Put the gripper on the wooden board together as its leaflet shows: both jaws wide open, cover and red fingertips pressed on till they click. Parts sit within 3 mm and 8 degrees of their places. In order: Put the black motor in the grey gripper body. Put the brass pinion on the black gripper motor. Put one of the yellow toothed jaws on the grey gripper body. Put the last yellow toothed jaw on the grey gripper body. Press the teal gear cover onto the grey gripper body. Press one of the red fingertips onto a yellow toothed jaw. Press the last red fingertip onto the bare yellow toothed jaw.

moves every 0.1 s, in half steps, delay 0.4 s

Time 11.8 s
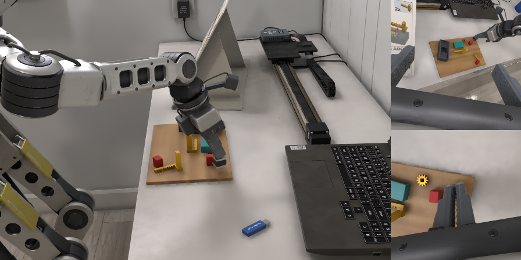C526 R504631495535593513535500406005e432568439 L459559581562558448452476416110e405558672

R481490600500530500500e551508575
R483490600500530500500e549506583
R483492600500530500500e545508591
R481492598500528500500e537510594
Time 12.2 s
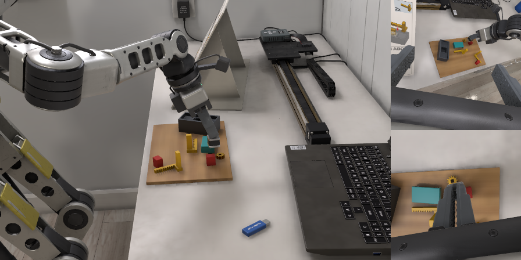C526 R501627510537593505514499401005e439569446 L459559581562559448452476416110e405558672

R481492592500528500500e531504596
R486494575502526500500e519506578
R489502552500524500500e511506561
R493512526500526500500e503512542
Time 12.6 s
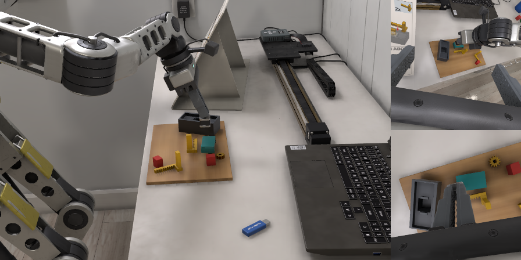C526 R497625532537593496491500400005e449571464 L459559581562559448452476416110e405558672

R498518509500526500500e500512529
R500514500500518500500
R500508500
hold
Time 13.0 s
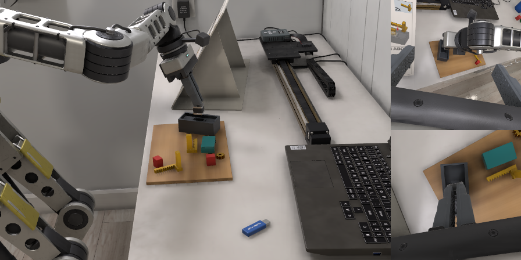C526 R494625546536593489472500404005e454572481 L459559581562559448452476416110e405558672

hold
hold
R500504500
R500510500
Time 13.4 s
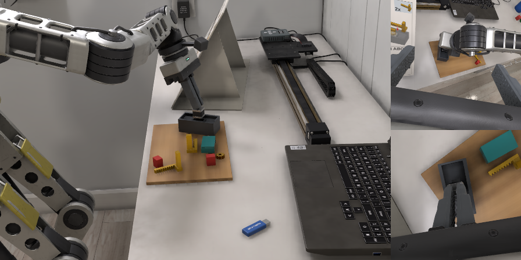C526 R494627546534593485462500408005e454574485 L459559581562558448452476416110e405558672

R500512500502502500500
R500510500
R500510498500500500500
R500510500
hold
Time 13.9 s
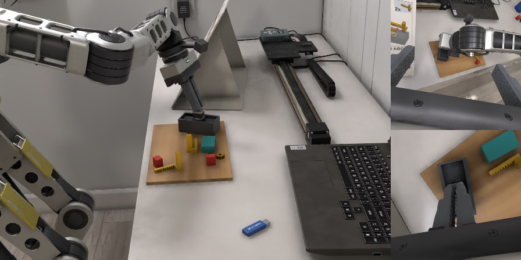C526 R494629546534593486462500408005e454575485 L459559581562558448452476416110e405558672

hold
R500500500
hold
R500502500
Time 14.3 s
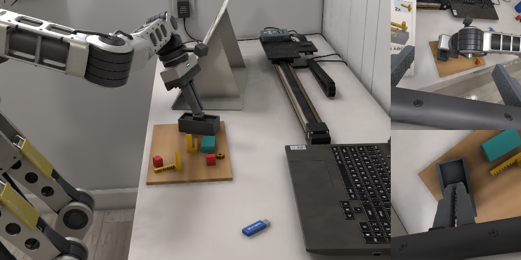C526 R494631546534593486461500408005e454576485 L459559581562558448452476416110e405558672

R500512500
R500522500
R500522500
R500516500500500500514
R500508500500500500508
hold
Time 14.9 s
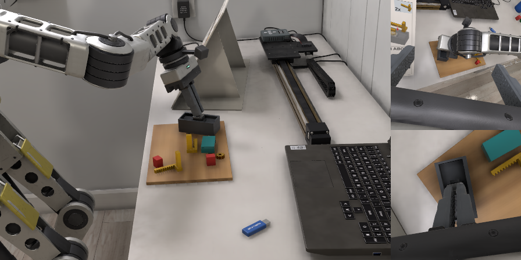C526 R494633546534593486461500408005e453576486 L459559581562558448452476416110e405558672

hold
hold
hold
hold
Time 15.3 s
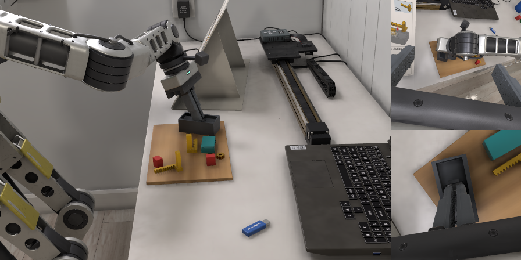C526 R494636546534593486461500408005e453578486 L459559581562558448452476416110e405558672

hold
R494486501503486505500
R490472500505474511500
R498474482505468513500
R508488461503468516512
R520496440501468516500
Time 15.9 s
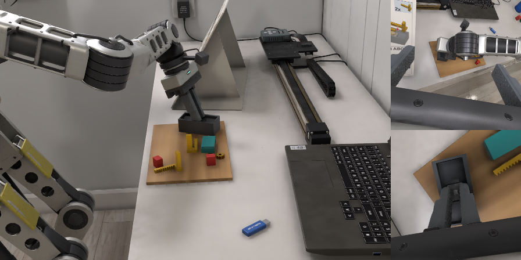C526 R494636546534593486462500408013e453578486 L459559581562558448452476416110e405558672

R525502429501468516500
R526504423501466516500
R526502423501466516500
R526502423499466515500
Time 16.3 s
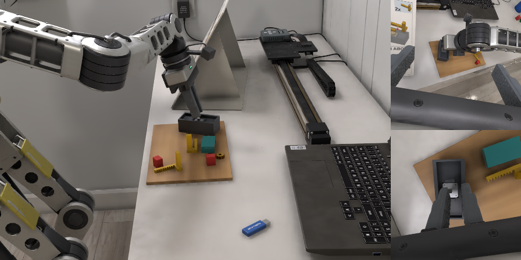C526 R494631543527596495482500402025e453575478 L459559581562558448452476416110e405558672

R526504425497466515500
R524504433497470513500
R519504447497472513500
R509508467496472511500
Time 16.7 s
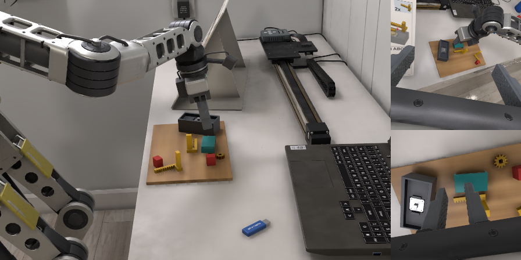C526 R499632527516599501507500400025e450572466 L459559581562558448452476416110e405558672

R501512485496472511500
R499512496495482507500
hold
R500502500
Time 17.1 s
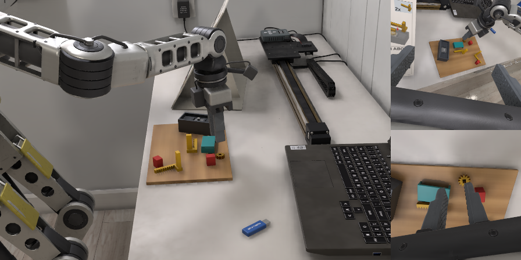C526 R504633512505600502529500404025e449571462 L459559581562558448452476416110e405558672

hold
hold
R500512498
R500524498
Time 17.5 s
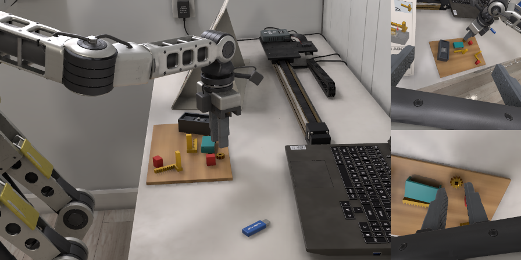C526 R505635510500600500542500409025e450571465 L459559581562558448452476416110e405558672

R500526498
R500522500
R500522500
R500520500
R500512500
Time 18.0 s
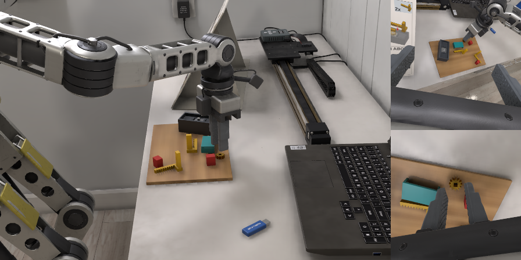C526 R504637510500600500542500409025e449572465 L459559581562558448452476416110e405558672

hold
hold
R500500500500500500475
hold
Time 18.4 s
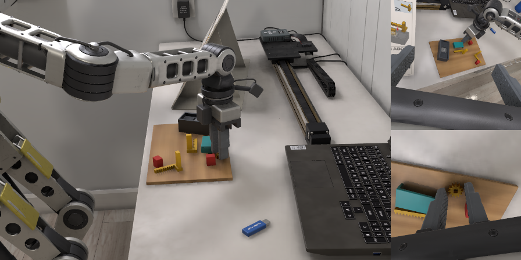C526 R504642510500600500542500409025e449574466 L459559581562558448452476416110e405558672

hold
hold
hold
hold
